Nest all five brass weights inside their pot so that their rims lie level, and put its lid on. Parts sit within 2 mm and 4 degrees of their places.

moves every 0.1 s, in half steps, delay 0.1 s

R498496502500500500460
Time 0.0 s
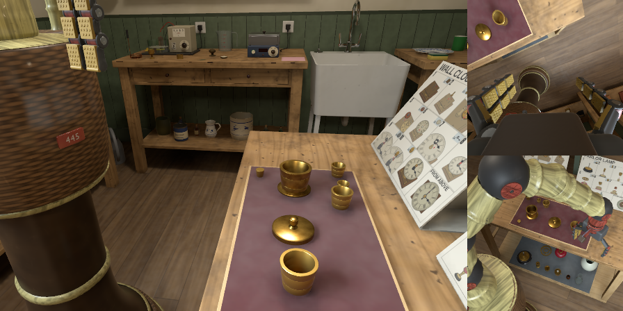C526 R456517321500600500450500413132e411375383

R506502504500500500460
R516510507500500500460
R535526514
R557542519500500500460
R577558528500500500460
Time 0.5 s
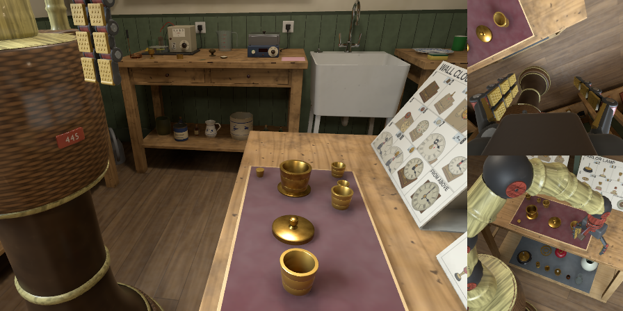C526 R461520323500600500450500413121e414376382

R587564529498500498460
R590566531498500498466
R588566531
R588566531500498498500
R588568531
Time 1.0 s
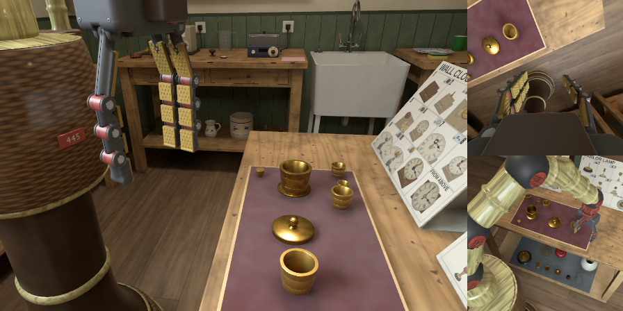C526 R484538329499600500450499413075e432388377

R591568529
R591568529
R591568529
R589568529
R587572529
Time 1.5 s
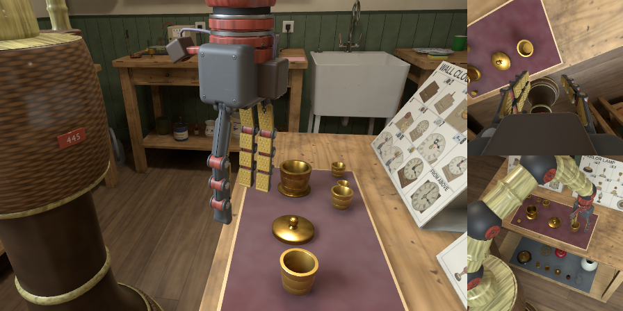C526 R507556336499600500451500413074e450404375

R583574527
R569572522
R553564515
R532550510
R514530503
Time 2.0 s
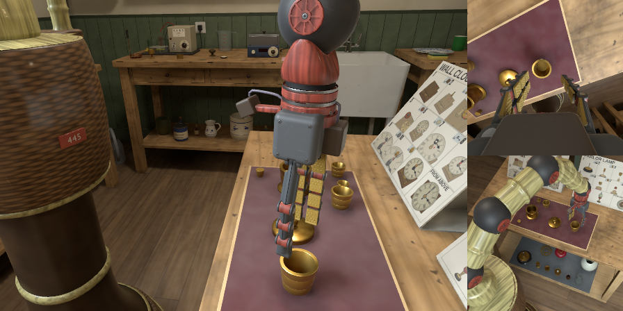C526 R525575341499600500451499413074e466424376

R502512500
R498502500
R498500500
hold
hold
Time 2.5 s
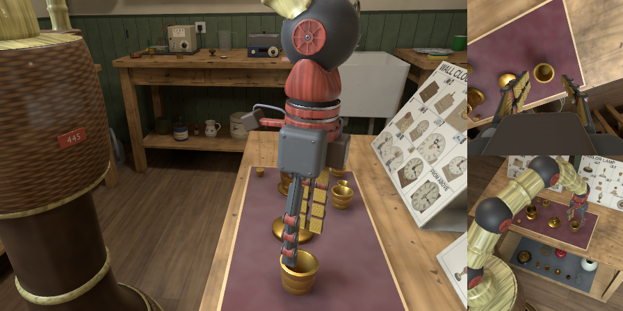C526 R527578342500600500451500413074e468428376

R496498500
hold
hold
hold
R494494500
R494492500
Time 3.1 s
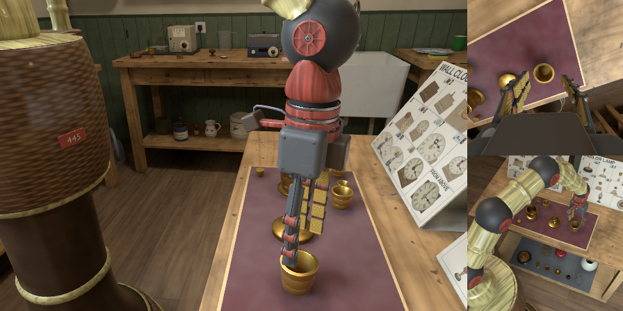C526 R527579342500600500451500413074e468428376

hold
hold
hold
R500502500
R502510502
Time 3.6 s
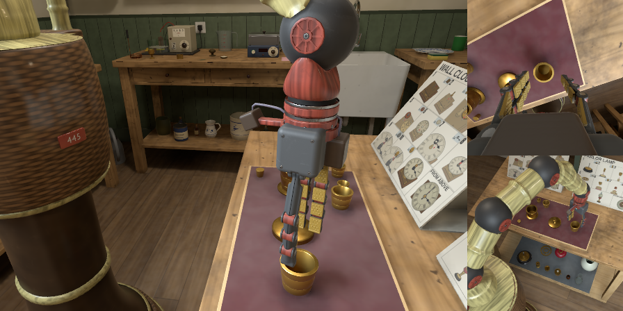C526 R526578342500600500451500413074e467427376

R502522504
R502530504
R502530502
R500524500
R498516500
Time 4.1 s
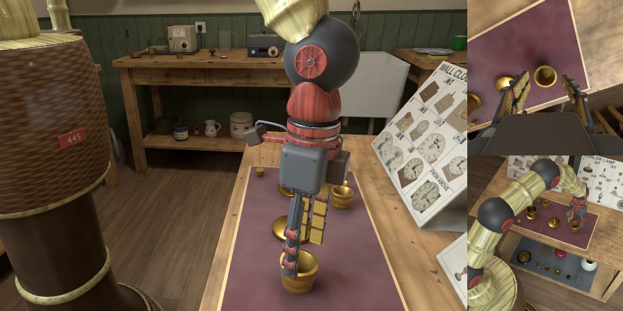C526 R528585342500600500451500413074e469433376

R496508500
R496502500
hold
R498498500500500500479
hold
R498496500
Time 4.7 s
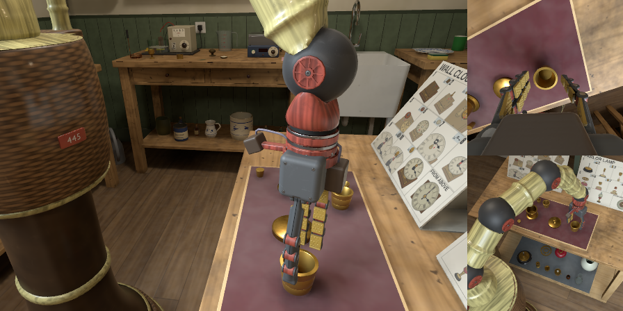C526 R528587342500600500451500413074e470435375

hold
hold
hold
hold
hold
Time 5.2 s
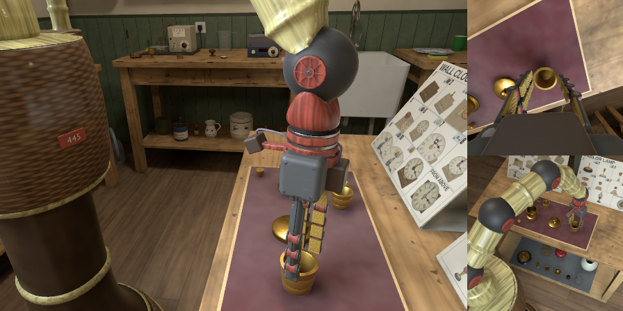C526 R528587342500600500451500413058e470435375

hold
R496498502500500500491
hold
hold
hold
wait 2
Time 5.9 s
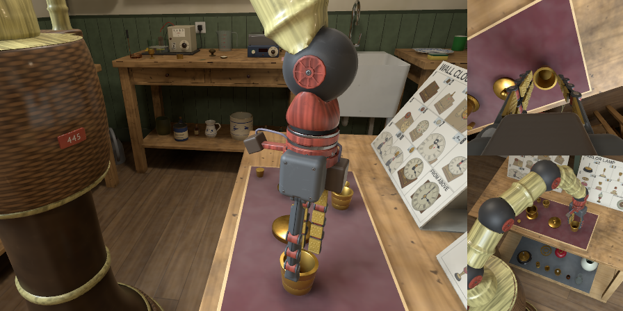C526 R528587342500600500451500413058e470435375

R498486502
R498470504
R501442512
R502420528
R507414554
R510426579
